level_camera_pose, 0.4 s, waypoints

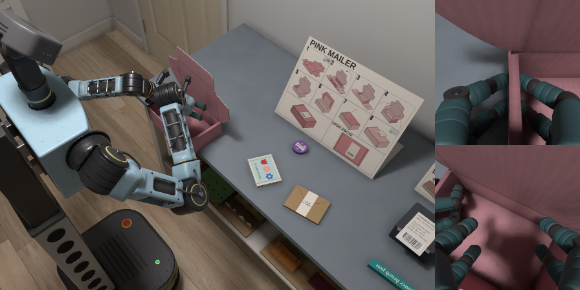R -136 1076 967, 21 85 49, 92 0 -40, 69, tips 19 -41 131, 19 44 131, -19 42 131, -19 -42 131. L -206 1146 1092, 53 74 41, 62 0 -79, 4, tips 19 15 129, 19 -5 128, -19 -5 129, -19 16 129. Base. Camera 1981, -3 80 60, 100 4 0
R466769492521585549592500460069t500500500i500500500m500500500r500500500 L449787523553574541562500421004t500500500i500500500m500500500r500500500 B500500500

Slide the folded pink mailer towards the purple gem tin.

R480754482521585549592500460055t500504500i500492500m500493500r500507500 L454787524552574542563500422000t500496500i500507498m500506497r500496499
